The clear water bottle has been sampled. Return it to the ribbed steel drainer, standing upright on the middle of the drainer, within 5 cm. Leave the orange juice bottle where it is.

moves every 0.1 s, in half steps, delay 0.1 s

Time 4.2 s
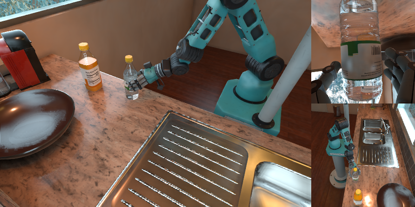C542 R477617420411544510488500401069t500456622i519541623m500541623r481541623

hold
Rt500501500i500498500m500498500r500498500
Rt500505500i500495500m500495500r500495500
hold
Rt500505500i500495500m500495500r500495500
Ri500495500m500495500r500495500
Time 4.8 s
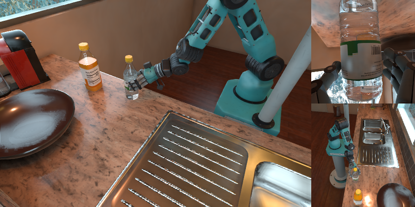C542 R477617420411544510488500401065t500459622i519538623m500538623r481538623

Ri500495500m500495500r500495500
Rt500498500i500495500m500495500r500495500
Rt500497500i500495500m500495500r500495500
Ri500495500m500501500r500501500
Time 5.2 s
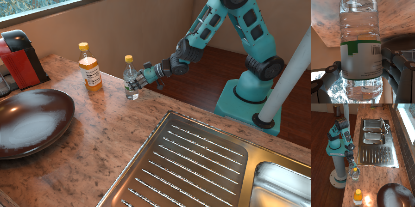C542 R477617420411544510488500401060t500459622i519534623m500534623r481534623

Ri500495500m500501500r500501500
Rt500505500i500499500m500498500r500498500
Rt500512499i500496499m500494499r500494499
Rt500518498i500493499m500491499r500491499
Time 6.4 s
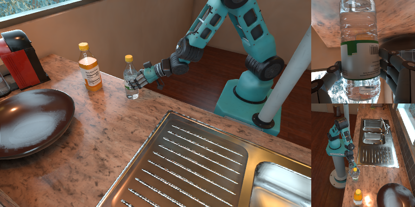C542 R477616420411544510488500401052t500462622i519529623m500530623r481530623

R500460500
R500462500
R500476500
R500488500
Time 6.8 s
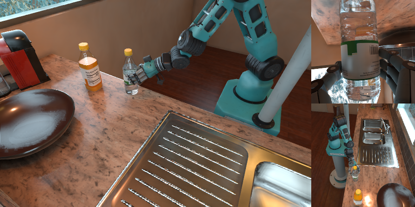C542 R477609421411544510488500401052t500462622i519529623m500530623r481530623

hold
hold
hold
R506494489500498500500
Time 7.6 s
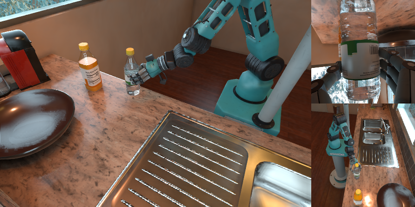C542 R481606413410544505494500400052t500462622i519529623m500530623r481530623

R547472411500468500500
R549476408500464500500
R547480411500460500500
R548486414500460500500
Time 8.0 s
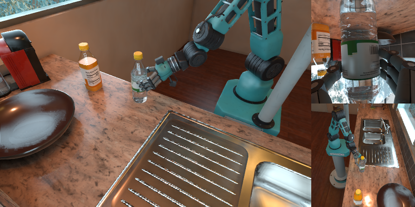C542 R490601394412544484518500402052t500462622i519529623m500530623r481530623

R545492419498460500500
R545498419498460500500
R543500421500460500500
R543502421500460500500
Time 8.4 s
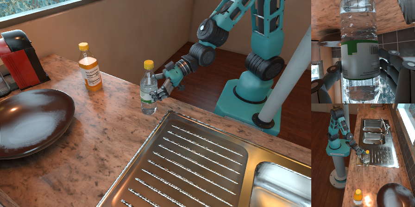C542 R500600377420544460545500411052t500462622i519529623m500530623r481530623

R543502421498460500500
R543502419498460500500
R544504415500458500500
R546506413500458500500
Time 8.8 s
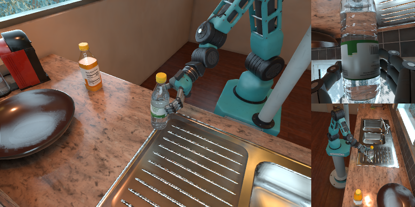C542 R509600359434544438569500427052t500462622i519529623m500530623r481530623

R549508410500460500500
R551510406500462500500
R550514404500466498500
R549520408498472498500
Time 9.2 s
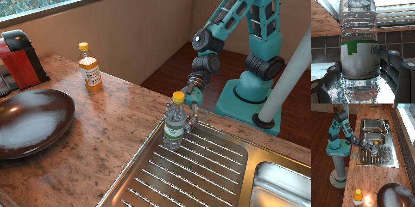C542 R520602339454544423586501449052t500462622i519529623m500530623r481530623

R548526412498478500500
R539534430500486500500
R531536446
R519534468
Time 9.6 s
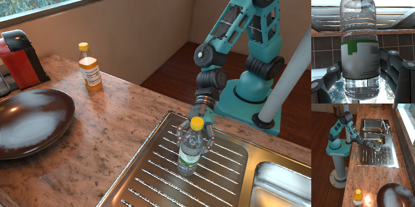C542 R529609323465544417592500462052t500463622i519529623m500530623r481530623

R511532482
R503526495
R502518500
R500512502i500492499m500491498r500491498
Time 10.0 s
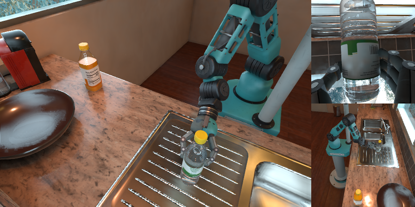C542 R531615319466544417592500462052t500463622i519529623m500530623r481530623

R500508500
R500504500
hold
hold
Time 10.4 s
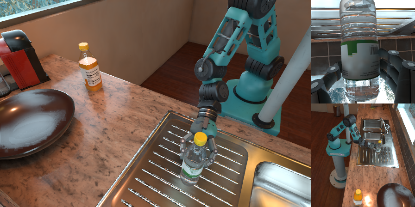C542 R531616319465544417592500462052t500463622i519529623m500530623r481530623

R500504500t500508500i500496500m500496500r500495500
R500506500t500499500i500499500m500499500r500500501
Ri500501500m500501500r500501500
Rt500499500
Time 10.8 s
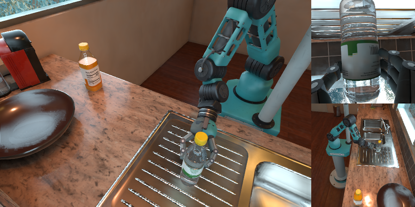C542 R531617319465544417592500462055t500461622i519530623m500531623r481531623

Ri500501500m500501500r500500499
Rt500499500i500501500r500501500
Rt500496500i500505500m500505500r500505500
Rt500492500i500513500m500512500r500512500
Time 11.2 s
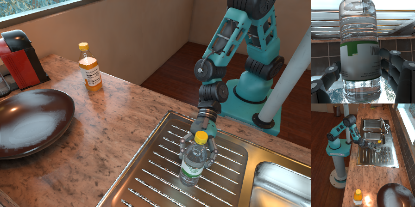C542 R531617319465544417592500462058t500459622i519531623m500533623r481533623

R503498506t500488500i500516500m500515500r500514500
R507494515t500488500i500515500m500514500r500513500
R511488530t500489500i500512500m500511500r500511500
R518482546t500488500i500511500m500510500r500511500
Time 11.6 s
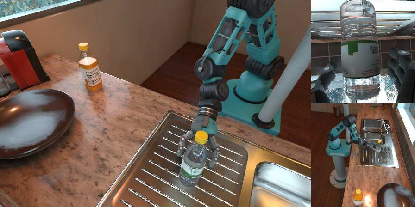C542 R532617321465544417592500462084t500449622i519547623m500548624r481547623

R524468559504500499500i500509500m500511499r500509500
R528458566508500497500t500495501i500507501m500507501r500507501
R528450568511500494500t500497500i500506500m500507500r500506500
R525450561515500493500t500497500i500505500m500504500r500505500
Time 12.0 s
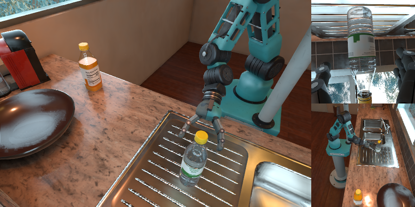C542 R537610334466547419592500461105t500439622i519559624m500560624r481559624

R520452547513500496500
R514458534510500496500
R508470521506500497500
R504480511
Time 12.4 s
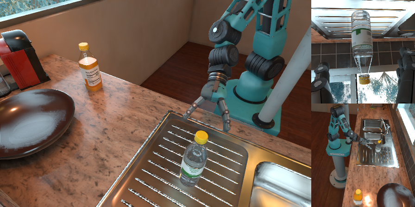C542 R541600343468555423592500461106t500436622i519563623m500562623r481563623

hold
hold
R500500500
hold
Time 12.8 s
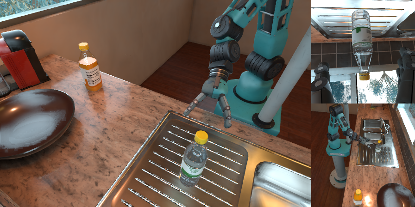C542 R542599344468556423592500461106t500436622i519563623m500562623r481563623

hold
hold
hold
hold
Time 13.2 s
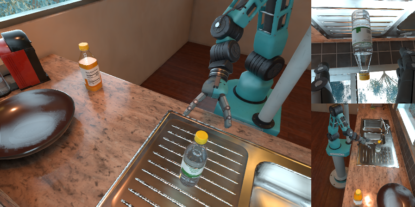C542 R542599344468556423592500461106t500436622i519563623m500562623r481563623

hold
hold
hold
hold
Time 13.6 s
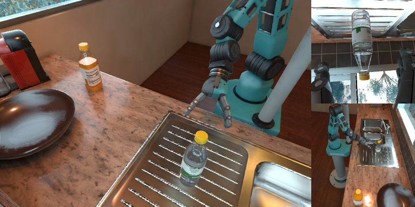C542 R542599344468556423592500461106t500436622i519563623m500562623r481563623

done
